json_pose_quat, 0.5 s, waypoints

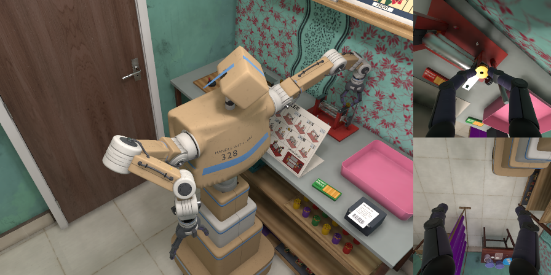R 274 -383 229, 0 0 -100, 0 100 0, 126, tips 0 -74 146, 0 74 147. L 86 797 164, -2 -1 -100, 79 61 -2, 18, tips 0 17 145, 0 -18 146. Base. Camera 813 -694 1345, -58 43 -69, 60 80 -2
{"right": {"position": [0.274, -0.383, 0.229], "rotation": [0.001, 0.000, -1.000, 0.000], "gripper": 0.126, "thumb": [0.000, -0.074, 0.146], "index": [0.000, 0.074, 0.147]}, "left": {"position": [0.086, 0.797, 0.164], "rotation": [0.006, -0.439, -0.898, 0.006], "gripper": 0.018, "thumb": [0.000, 0.017, 0.145], "index": [0.000, -0.018, 0.146]}, "base": [0.000, 0.000, 0.000]}

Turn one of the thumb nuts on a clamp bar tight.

{"left": {"position": [0.086, 0.796, 0.165], "rotation": [0.003, -0.444, -0.896, 0.004], "gripper": 0.005, "thumb": [0.000, 0.012, 0.143], "index": [0.000, -0.010, 0.144]}}
